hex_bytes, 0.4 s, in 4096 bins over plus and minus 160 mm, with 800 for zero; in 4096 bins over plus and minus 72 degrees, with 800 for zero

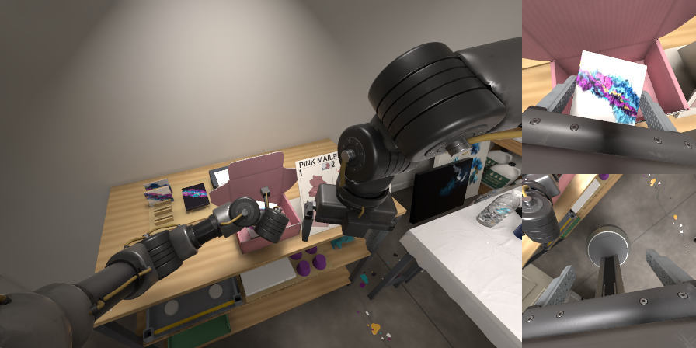R 146 372 221, 0 100 0, 99 0 -15, 110. L 6 628 467, -10 72 69, 98 17 -4, 95. Base. Camera 753, 0 68 73, 100 0 0

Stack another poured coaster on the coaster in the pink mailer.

80080080080080080000082C7B68E883D7206E7391800800800
